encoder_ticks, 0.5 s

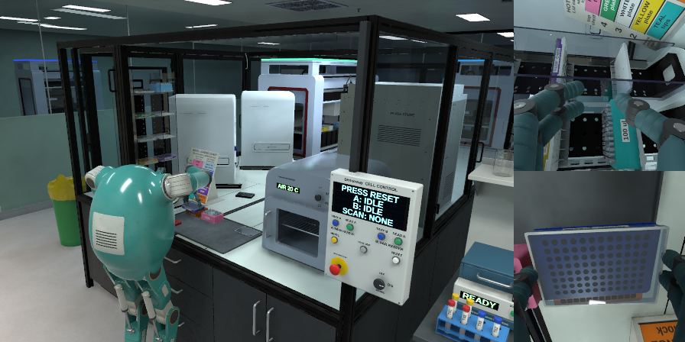R joints 88 13 -70 47 77 -82 -20, 568 28 78, 8 3 -100, 33 94 5, 123, tips 0 -72 146, 12 69 147, -12 69 146. L joints 24 0 -20 129 -49 -77 33, 507 202 270, 91 38 -13, -10 -9 -99, 30, tips 0 24 145, 12 -23 147, -12 -23 147. Torso joints 486. Base. Camera -1442 -1201 938, 90 35 -26, 37 -93 1
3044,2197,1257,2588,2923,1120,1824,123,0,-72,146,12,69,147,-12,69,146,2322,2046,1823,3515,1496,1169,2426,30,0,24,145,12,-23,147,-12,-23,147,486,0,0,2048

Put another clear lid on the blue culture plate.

3068,2114,1266,2401,2949,1103,1720,108,0,-47,150,12,53,150,-12,50,150,2173,2207,1816,3506,1746,1431,2476,30,0,24,145,12,-23,147,-12,-23,147,486,0,0,2048
